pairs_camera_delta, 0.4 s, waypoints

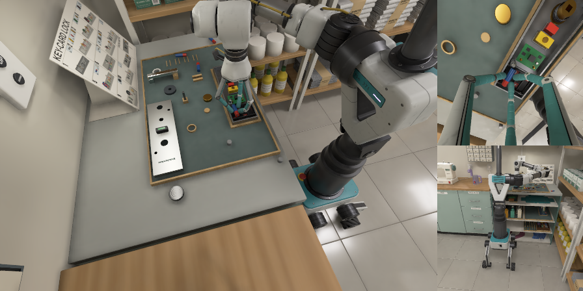R 61 -126 736, 8 55 83, 97 -24 7, 16, tips 0 -17 200, 10 9 198, -10 9 198. Base. Camera 1466, -7 -53 -84

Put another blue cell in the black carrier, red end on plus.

position x=-35 y=-66 z=-10 rotation rx=-0.5 ry=-6.0 rz=-8.8 grip=+7 thumb thumb_x=+0 thumb_y=-1 thumb_z=+0 index index_x=+4 index_y=+1 index_z=+0 middle middle_x=-4 middle_y=+1 middle_z=+0 | base forward=+0 left=+0 turn_left=+0.0
